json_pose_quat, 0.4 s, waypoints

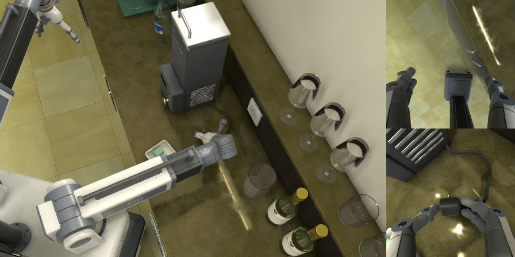R 488 -481 39, 47 25 -84, 6 -97 -25, 40, tips 0 -29 145, 12 27 146, -12 28 146. L 683 169 190, 0 0 -100, 0 -100 0, 126, tips 0 75 145, 12 -74 147, -12 -74 147. Camera -89 -504 1253, 44 7 -89, 24 -97 5
{"right": {"position": [0.488, -0.481, 0.039], "rotation": [0.132, -0.960, 0.003, -0.247], "gripper": 0.040, "thumb": [0.000, -0.029, 0.145], "index": [0.012, 0.027, 0.146], "middle": [-0.012, 0.028, 0.146]}, "left": {"position": [0.683, 0.169, 0.190], "rotation": [0.000, -1.000, 0.000, 0.001], "gripper": 0.126, "thumb": [0.000, 0.075, 0.145], "index": [0.012, -0.074, 0.147], "middle": [-0.012, -0.074, 0.147]}}

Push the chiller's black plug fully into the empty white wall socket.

{"right": {"position": [0.488, -0.482, 0.039], "gripper": 0.029, "thumb": [0.000, -0.020, 0.143], "index": [0.012, 0.021, 0.146], "middle": [-0.012, 0.021, 0.146]}, "left": {"position": [0.684, 0.169, 0.190]}}
